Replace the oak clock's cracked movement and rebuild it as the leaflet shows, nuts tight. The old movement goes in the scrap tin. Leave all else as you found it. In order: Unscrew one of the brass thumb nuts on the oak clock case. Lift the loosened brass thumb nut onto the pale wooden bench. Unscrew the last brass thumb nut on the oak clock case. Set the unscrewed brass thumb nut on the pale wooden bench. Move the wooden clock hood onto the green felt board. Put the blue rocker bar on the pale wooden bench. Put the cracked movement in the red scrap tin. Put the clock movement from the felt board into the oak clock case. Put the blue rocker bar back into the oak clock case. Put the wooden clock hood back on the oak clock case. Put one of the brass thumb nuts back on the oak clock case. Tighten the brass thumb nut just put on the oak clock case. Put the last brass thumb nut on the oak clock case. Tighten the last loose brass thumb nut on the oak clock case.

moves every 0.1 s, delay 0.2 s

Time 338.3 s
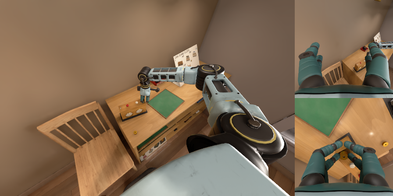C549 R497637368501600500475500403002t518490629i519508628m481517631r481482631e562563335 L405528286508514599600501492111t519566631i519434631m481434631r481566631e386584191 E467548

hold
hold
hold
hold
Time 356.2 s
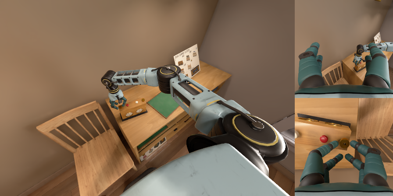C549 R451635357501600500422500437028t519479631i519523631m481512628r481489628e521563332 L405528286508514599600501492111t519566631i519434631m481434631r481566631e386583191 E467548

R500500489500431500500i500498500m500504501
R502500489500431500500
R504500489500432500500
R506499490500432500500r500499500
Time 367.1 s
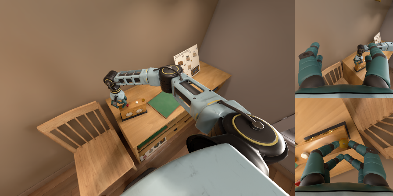C548 R453636358500600500400500494018t518483630i519517631m481507627r481493627e524563333 L405528286508514599600501492111t519566631i519434631m481434631r481566631e387583191 E467548

R500498500500493500500t500502500i500496499m500499500r500501500
R497498499500474500500t500499500i500501500m500501500r500499500
R494498498500454500500t500497500i500503500m500503500r500497500
R493499495500439500500t500495500i500505500m500505500r500495500
R493499493500433500500r500495500
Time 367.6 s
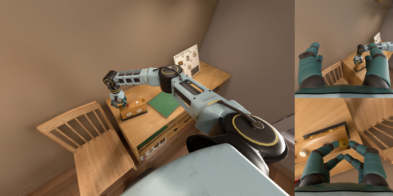C548 R453636358500600500401500484020t518482631i519518631m481507627r481493628e523563333 L405528286508514599600501492111t519566631i519434631m481434631r481566631e387583191 E467548

R494500491500432500500t500499500
R495499490500432500500t500499500m500507502r500492502
R498500489500432500500m500509503r500491503
R500499489500432500500m500509503r500491503
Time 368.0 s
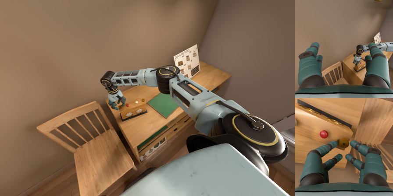C549 R450636356500600500431500427028t518478631i519522631m481511627r481489628e520563332 L405528286508514599600501492111t519566631i519434631m481434631r481566631e387583191 E467548

R502499488500432500500m500507502
R504499489500432500500r500496501
R506500489500432500500
R508500491500432500500
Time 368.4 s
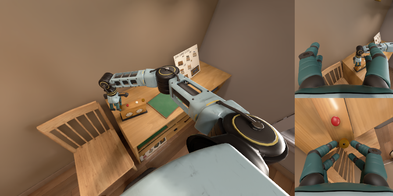C549 R449636352500600500516500401030t518477631i519523631m481520630r481480630e520563332 L405528286508514599600501492111t519566631i519434631m481434631r481566631e387583191 E467548

R510500493500432500500
R512499495500432500500e509495504
R512500496500432500500
R512500498500432500500
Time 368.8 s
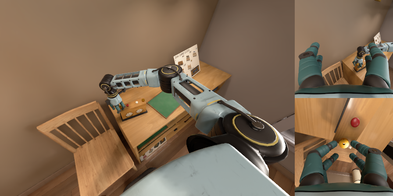C549 R451636349500600500583500444030t518477631i519523631m481522631r481478631e524562333 L405528286508514599600501492111t519566631i519434631m481434631r481566631e387583191 E467548

R512500500500432500500
R512499503500436499500
R508499503500455499500
R505499502500476500500
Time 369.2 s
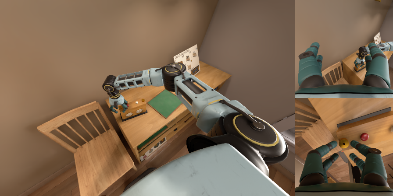C549 R455637348500600500597500522030t518477631i519523631m481522631r481478631e527561335 L405529286508514599600501492111t519566631i519434631m481434631r481566631e387584191 E467548

hold
hold
hold
R501500499t500504500i500495500m500496500r500504500
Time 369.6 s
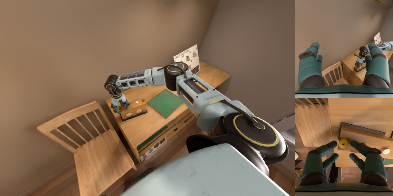C549 R456636349500600500581500559030t518477631i519523631m481522631r481478631e529561335 L405529286508514599600501492111t519566631i519434631m481434631r481566631e387584191 E467548

R501501499500501500500
Rt500504500i500495500r500504500
R501500499500502500500t500504500i500494500m500496500r500504500
R501500499500503500500t500499500i500495500m500496500r500504500
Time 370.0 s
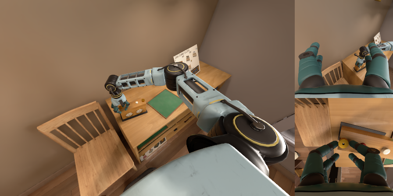C549 R456637349500600500581500559023t518480631i519520631m481520631r481480631e529561335 L405529286508514599600501492111t519566631i519434631m481434631r481566631e387584191 E467548

R500499499500508500500t500499500i500499499m500496500r500504500
R497500498500526500500t500502499i500496498m500499499r500502499
R494500497500546500500t500507498i500492497m500495498r500506498
R492500497500560500500t500510497i500486495m500491496r500510496
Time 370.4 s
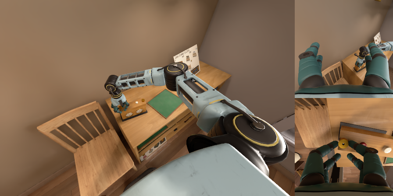C549 R456637349500600500585500553022t518480631i519518632m481516631r481485631e529561335 L405529286508514599600501492111t519566631i519434631m481434631r481566631e387584191 E467548

R490499498500566500500i500486495m500490496r500510496
R490499500500567501500i500486495
R491499503500568501500m500496499
R492499505500567501500
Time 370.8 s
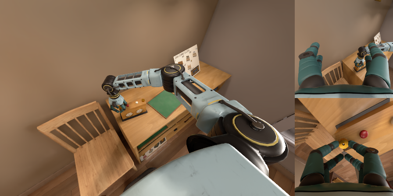C548 R453637348501600500599499487019t518482631i519517631m481508627r481493627e526562334 L405529286508514599600501492111t519566631i519434631m481434631r481566631e387584191 E467548

R493499507500568500500
R494499508500568500500e488499496
R496499510501568500500
R498499510501567500500
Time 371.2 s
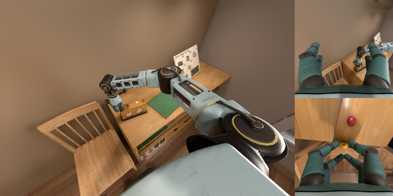C548 R450637350500600499558499419019t518482630i519517631m481507627r481493627e522563333 L405529286508514599600501492111t519566631i519434631m481434631r481566631e387584191 E467548

R501499511501567501500
R503499511500567501500
R505499510500568501500
R507500509500568500500
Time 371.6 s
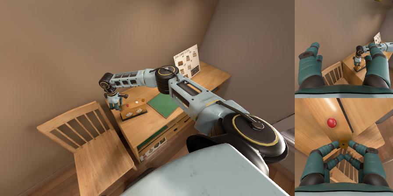C548 R449637354500600500482500402019t518482630i519517631m481507627r481493627e520563332 L405528286508514599600501492111t519566631i519434631m481434631r481566631e387583191 E467548

R509500508500568500500
R510499506500567500500
R511499504500564500500
R509499502500545500500
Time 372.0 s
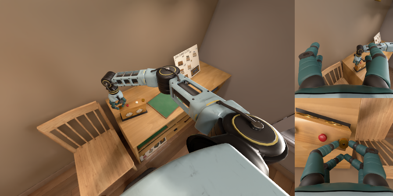C548 R451637357500600500416500446018t518482630i519517631m481507627r481493627e521563332 L405528286508514599600501492111t519566631i519434631m481434631r481566631e387583191 E467548

hold
hold
R502499500500501500500
R502499500500500500500
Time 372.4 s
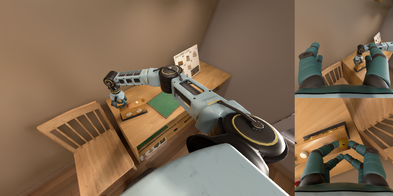C548 R453637358500600500400500493018t518482630i519517631m481507627r481493627e523563333 L405528286508514599600501492111t519566631i519434631m481434631r481566631e387583191 E467548

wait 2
R501499500500498500500t500506498i500489496m500499499r500501499
R500498500500492500500t500502500i500496499m500499500r500501500
R497498499500473500500t500499500i500501500m500501500r500499500
R494498497500452500500t500497500i500503500m500503500r500497500
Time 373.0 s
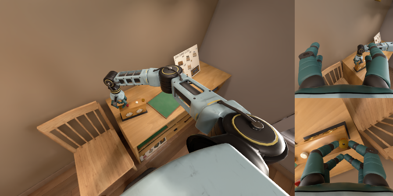C548 R453637358500600500400500493019t518482630i519517631m481507627r481493627e523563333 L405528286508514599600501492111t519566631i519434631m481434631r481566631e387583191 E467548

R493499495500437500500t500495499i500505499m500505500r500495500
R493499492500431500500t500496500i500504500
R494499490500429500500t500499500i500503500
R495499489500429500500m500507502r500493502
